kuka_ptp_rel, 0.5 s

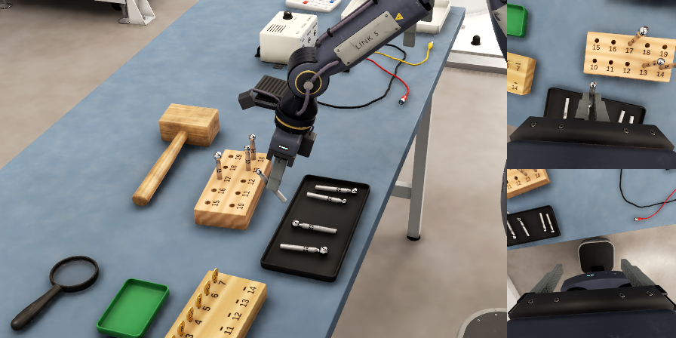R joints -32 29 20 83 -22 86 56, 375 38 291, 0 0 -100, 0 -100 0, 110. L joints -21 38 -48 94 8 36 -10, 536 351 99, 25 13 -96, 22 -97 -7, 9. Torso joints 527. Camera 60 1336 872, 38 -73 -56, -90 -44 -5

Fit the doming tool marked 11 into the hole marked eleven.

L: PTP_REL {A1 -3.37, A2 0.35, A3 0.72, A4 8.06, A5 3.22, A6 -27.27, A7 4.56}
L: GRIP(0.0)
